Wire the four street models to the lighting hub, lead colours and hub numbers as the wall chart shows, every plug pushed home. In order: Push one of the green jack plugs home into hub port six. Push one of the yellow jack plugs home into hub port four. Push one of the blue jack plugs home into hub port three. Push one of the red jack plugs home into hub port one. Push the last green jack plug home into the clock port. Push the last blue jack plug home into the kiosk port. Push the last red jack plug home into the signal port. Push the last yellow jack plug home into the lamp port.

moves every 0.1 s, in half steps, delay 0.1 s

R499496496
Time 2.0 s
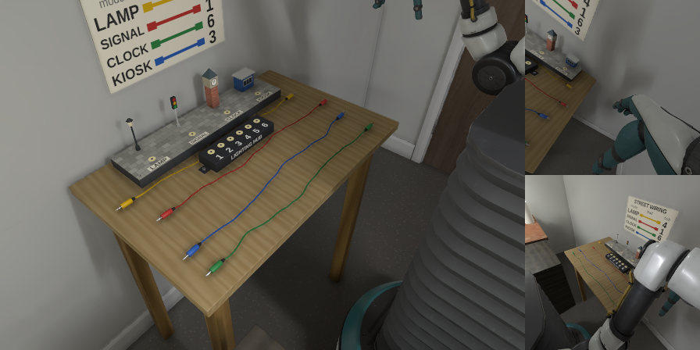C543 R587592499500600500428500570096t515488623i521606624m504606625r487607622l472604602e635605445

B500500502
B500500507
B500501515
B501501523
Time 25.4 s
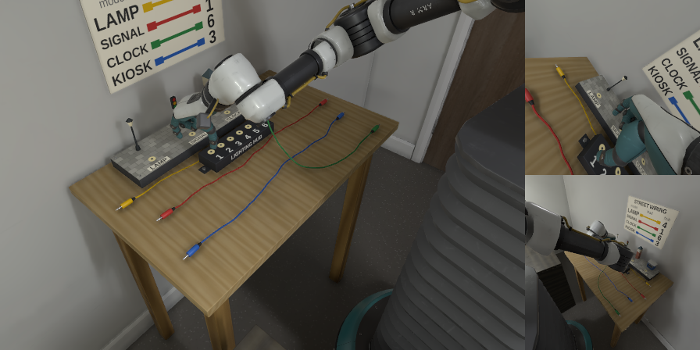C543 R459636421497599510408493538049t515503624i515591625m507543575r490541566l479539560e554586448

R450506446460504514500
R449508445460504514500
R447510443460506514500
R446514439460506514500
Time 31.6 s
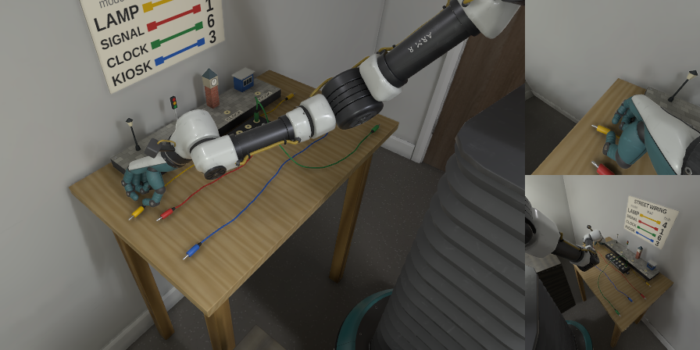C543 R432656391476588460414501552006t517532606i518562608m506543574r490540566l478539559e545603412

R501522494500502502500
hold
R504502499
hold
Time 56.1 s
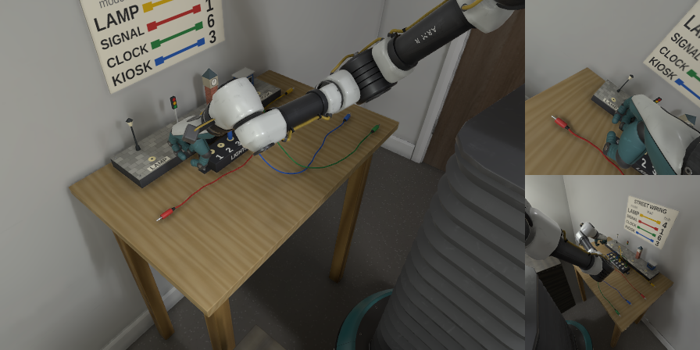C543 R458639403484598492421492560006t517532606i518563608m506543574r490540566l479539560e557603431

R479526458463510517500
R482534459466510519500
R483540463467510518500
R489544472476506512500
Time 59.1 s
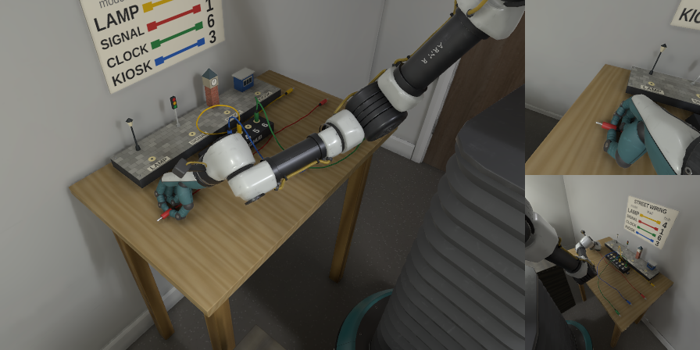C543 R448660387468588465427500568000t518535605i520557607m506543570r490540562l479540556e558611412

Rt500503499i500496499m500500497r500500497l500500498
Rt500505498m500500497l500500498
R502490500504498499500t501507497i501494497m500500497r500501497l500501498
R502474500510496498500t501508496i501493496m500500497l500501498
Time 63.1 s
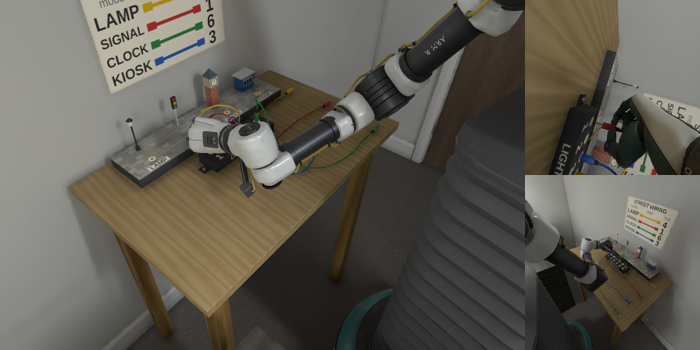C543 R467642433493547588400496494001t518535606i519557607m506545563r490543556l478542551e566609427

R500506498
R501504498
R501504498
R502504500
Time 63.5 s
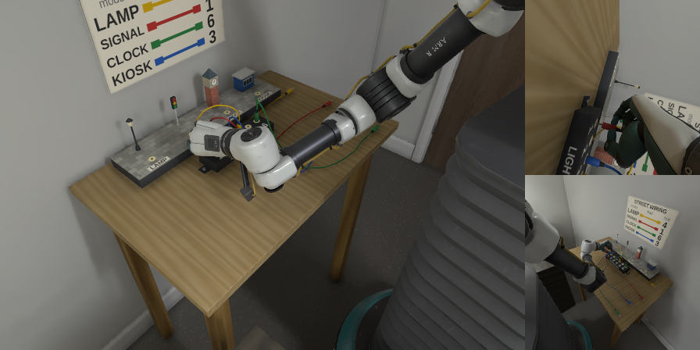C543 R467644433492547588400495494001t518535606i519557607m506545563r490543556l478542551e567610426

hold
Rt502505498
Rt502506498i501495498
Rt502507497i501494497
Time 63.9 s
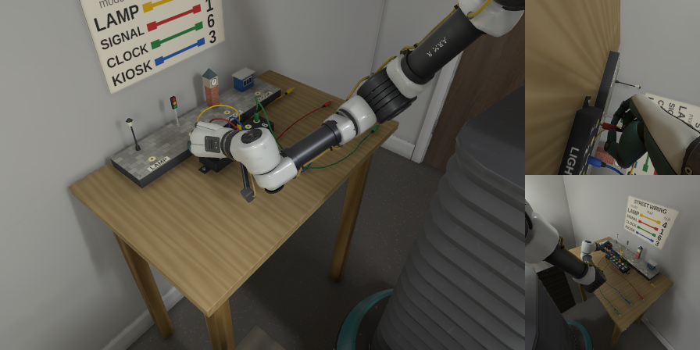C543 R467645433492547588400495493001t517535606i519557607m506545563r490543556l478542551e567610426

Rt502508496i501493496
Rt503515492i503486492m500500501r500500501
R500500502t504523484i505479484l501500501
R500502502t505527481i506476481
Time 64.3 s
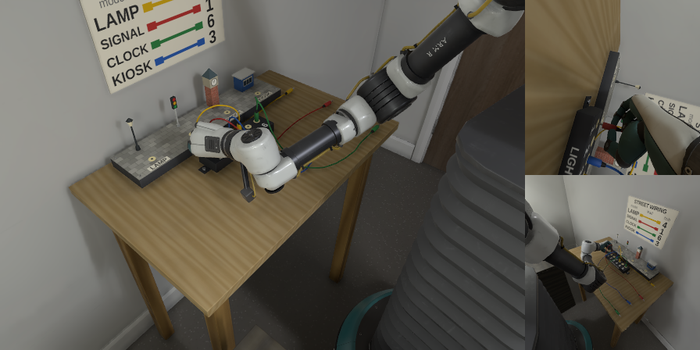C543 R467645433492547588400495494000t518536606i518557607m506545563r490543556l478542551e567610426

R500506500t505528480i506475480
R502510500m500500499r500500499l500500499
R502514500
R504516499
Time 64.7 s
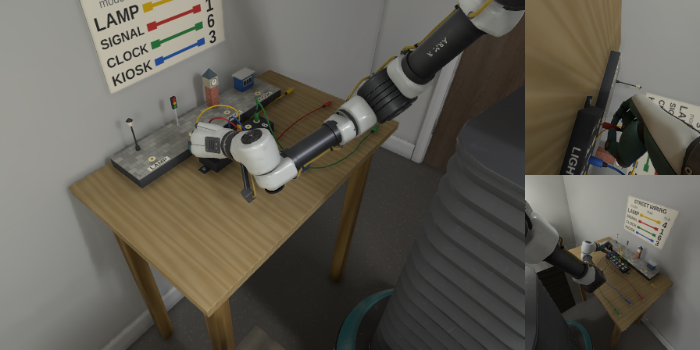C543 R467646434492547588400495494000t517537606i518557608m506545563r490543556l478542551e567610425

R504520499
R504522501
R504524501
R504520501
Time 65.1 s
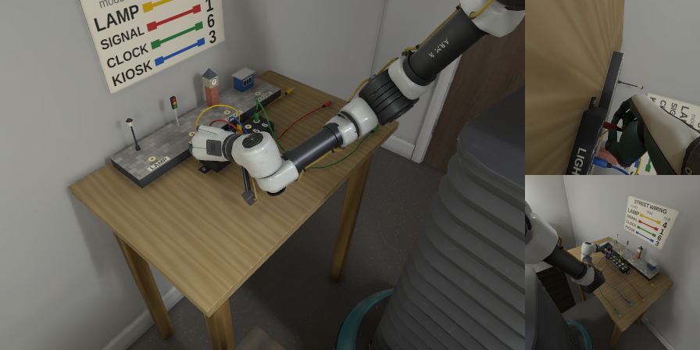C543 R468647434491546588400494493000t517537605i518557608m506545563r490543556l478542551e567611425

hold
hold
R502510501
R502502500
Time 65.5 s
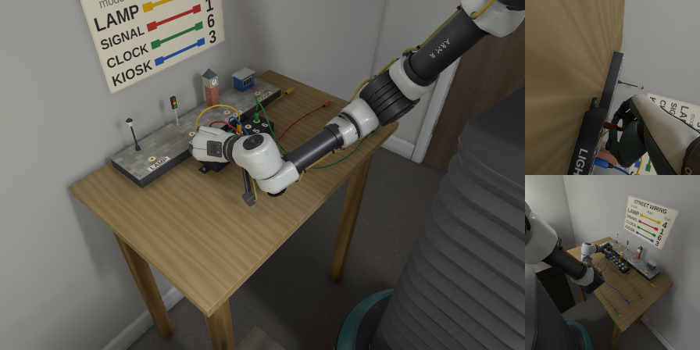C543 R468648433491546588400494493000t516538605i518558608m506545563r490543556l478542551e567611424

R501496498
R501490498
R501490498
Rt504525481i506475480r500501500
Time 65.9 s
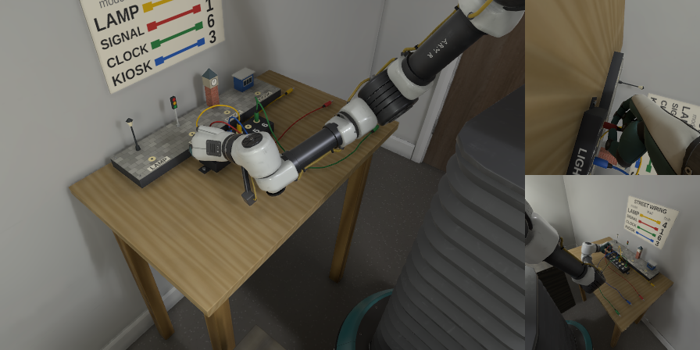C543 R468647433492547588400495494000t517537606i518557608m506545563r490543556l478542551e567610425

hold
Rt504526479i506474478
hold
Rt502515491i503485491
R500496498t499500500i500499500
Rt500498500i500502500
Rt500496500i499504500
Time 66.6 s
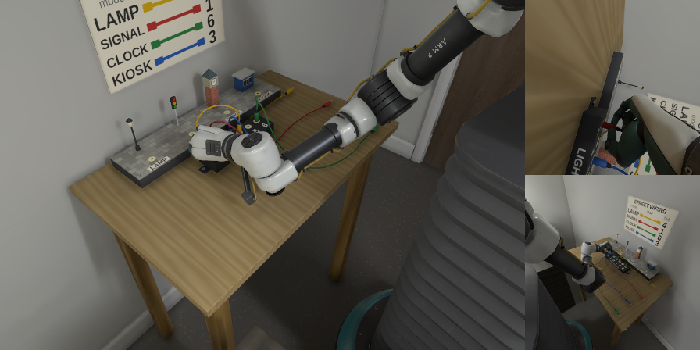C543 R468647433492546588400495494000t517537606i519557608m506545563r490543556l478542551e567610425

R502488493t500496500i499504499
R506472482498500500500t500497500
R519452469492500500500t500499500i500502500m500499503r500498502l500499502
R537434460485500498500m500499506r500499503l500499503
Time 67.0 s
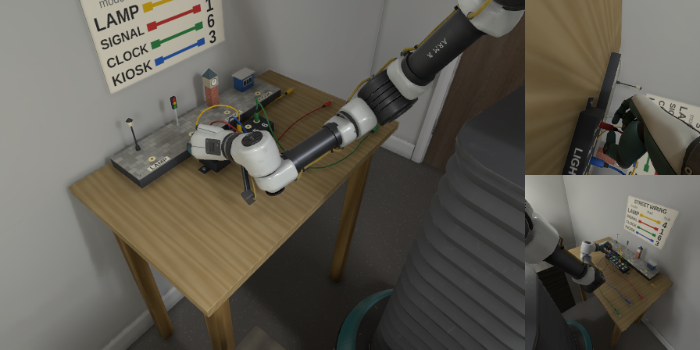C543 R468644431492547588400495493007t517532606i518562608m506545563r490543556l478542551e567610426

R562436460478502495500m500500507r500498507l501498506
R587454468474502494500m500500506r500500505l501499504
R603484475471502493500m500500505r500499503l500500503
R607508476471502493500m500499504r500500502l500500502
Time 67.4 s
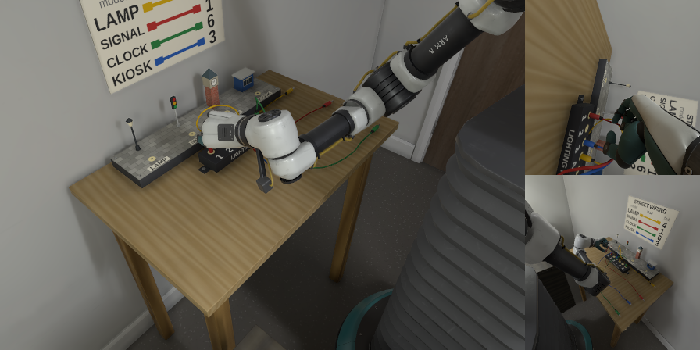C543 R481634424493560579400496494006t517532606i518563608m506544571r490541562l478540556e574607435

R603528475472502495500m500500502r500500502
R590542474474502494500i500499500m500500501r500500502
R568550477480502495500m500500501l501500501
R541550482489502497500r500499501
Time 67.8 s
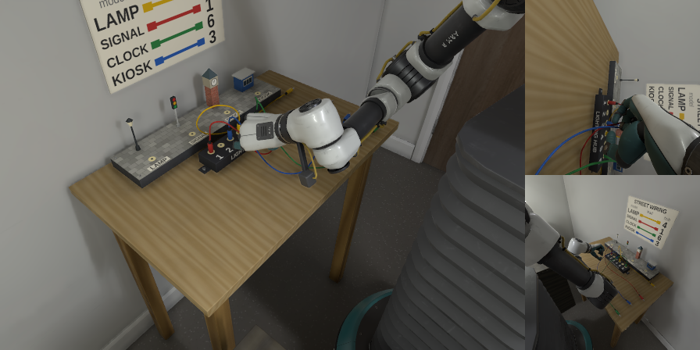C543 R498639420496573568400499495006t517532606i518563608m506543573r490541564l478540558e584606440

R518538489496502499500r500499501
R507520494r500499501l500499501
hold
hold
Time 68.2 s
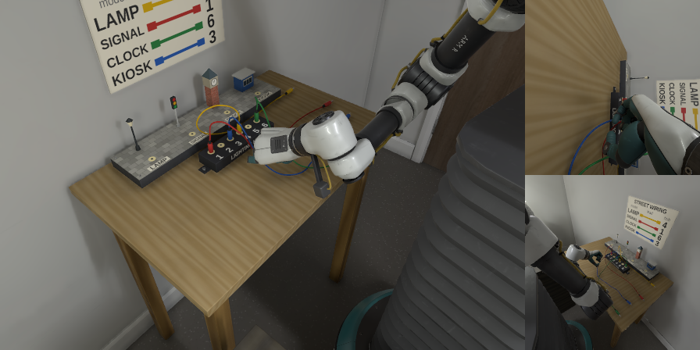C543 R504647417497576564400500496006t517532606i518562608m506543574r490540566l479539559e592609437

hold
B501500497
B502500489
B504500477
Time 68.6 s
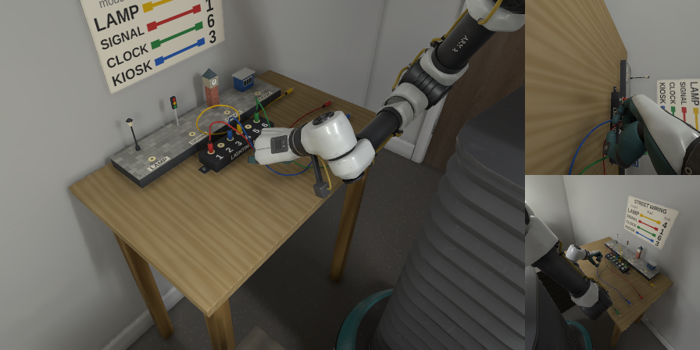C543 R505647419498576564400500498006t517532606i518562608m506543574r490540566l479539560e592609437

B507500464
B509500452
B511501442
B512501434
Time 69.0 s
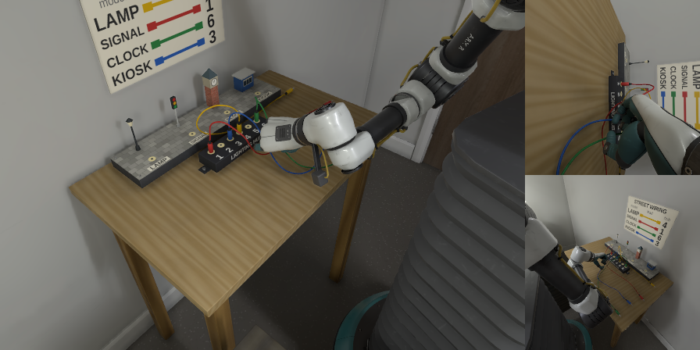C543 R511647432507577564401500511006t517532606i518562608m506543574r490540566l479539560e600609439

B514500428
B514500424
B515500421
B515500421
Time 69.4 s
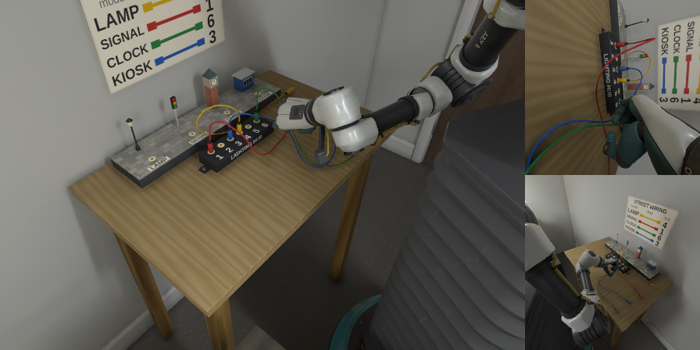C543 R523647449519577562404500530006t517532606i518562608m506543574r490540566l479539560e610609439

B515500422
B513500427
B512500434
B511500441
